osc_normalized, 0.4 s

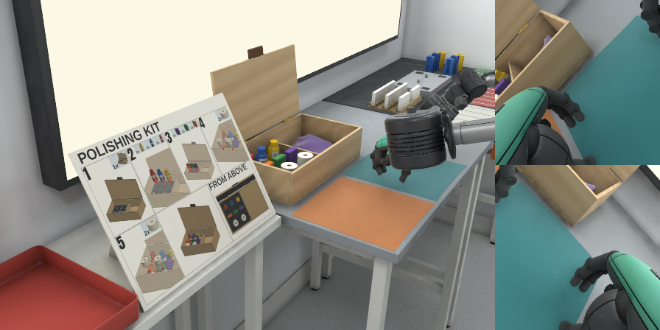R 469 -229 832, 0 0 -100, 97 22 0, 46, tips 15 16 124, 24 78 126, 7 78 126, -10 40 66, -21 39 60. L 471 -30 831, 1 0 -100, -98 22 0, 46, tips 15 -16 124, 24 -77 125, 6 -77 125, -10 -41 66, -22 -39 60. Base. Camera 36 1218 1439, 53 -74 -42, -81 -58 0

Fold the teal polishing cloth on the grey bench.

[0.001, 0.001, -0.075, -0.011, -0.005, -0.014, 0.04, 0.000, 0.000, 0.000, 0.000, 0.000, 0.000, 0.000, 0.000, 0.000, 0.000, 0.000, 0.000, 0.000, 0.000, 0.000, -0.002, -0.004, -0.076, 0.003, 0.004, -0.012, 0.04, 0.000, 0.000, 0.000, 0.000, 0.000, 0.000, 0.000, 0.000, 0.000, 0.000, 0.000, 0.000, 0.000, 0.000, 0.000, 0.000, 0.000, 0.000]
